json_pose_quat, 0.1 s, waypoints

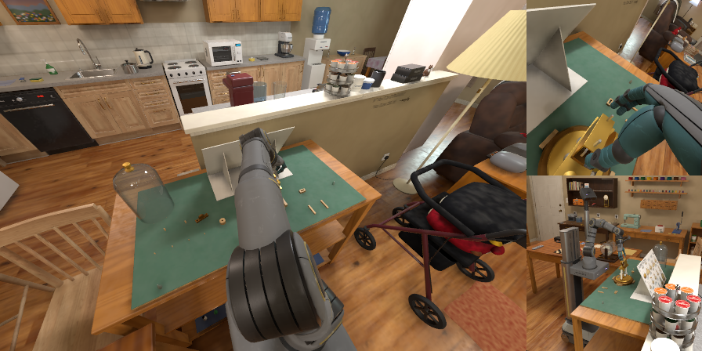R 449 -66 235, 30 15 -94, 12 -99 -12, 68, tips 13 -1 104, 20 80 106, 5 79 106. Base. Camera 16 128 659, 68 -27 -68, -37 -93 0
{"arm": {"position": [0.449, -0.066, 0.235], "rotation": [0.069, -0.985, -0.048, -0.154], "gripper": 0.068, "thumb": [0.013, -0.001, 0.104], "index": [0.020, 0.080, 0.106], "middle": [0.005, 0.079, 0.106]}, "base": [0.000, 0.000, 0.000]}

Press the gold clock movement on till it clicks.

{"arm": {"position": [0.451, -0.066, 0.220], "rotation": [0.071, -0.984, -0.049, -0.154], "thumb": [0.013, -0.001, 0.105]}, "base": [0.000, 0.001, 0.000]}
